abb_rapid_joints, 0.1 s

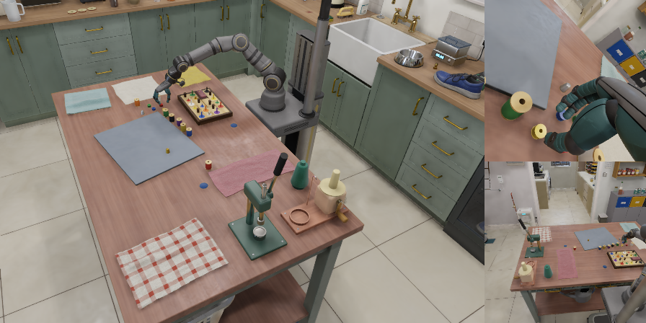R joints 48 43 41 77 -37 35 13, 614 -182 57, -1 0 -100, 98 -22 -1, 29, tips 13 18 104, 20 60 105, 5 60 105. Torso joints 521. Base. Camera 1108 1440 1084, -39 -65 -65, -87 49 4
MoveAbsJ [47.7,42.6,41.5,76.6,-36.8,35.1,13.3], vmax, fine, tool0;
g_MoveTo 29.0;
Set_thumb [12.9,18.3,104.3];
Set_index [20.2,59.7,105.2];
Set_middle [5.3,59.9,104.9];
Set_torso [521.4];
Set_base [0.0,0.0,0.0];

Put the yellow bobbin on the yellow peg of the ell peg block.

MoveAbsJ [47.8,42.9,41.3,76.8,-37.0,34.6,13.2], vmax, fine, tool0;
g_MoveTo 29.1;
Set_thumb [13.0,18.2,104.3];
Set_index [20.1,59.3,105.2];
Set_middle [5.4,60.0,104.9];
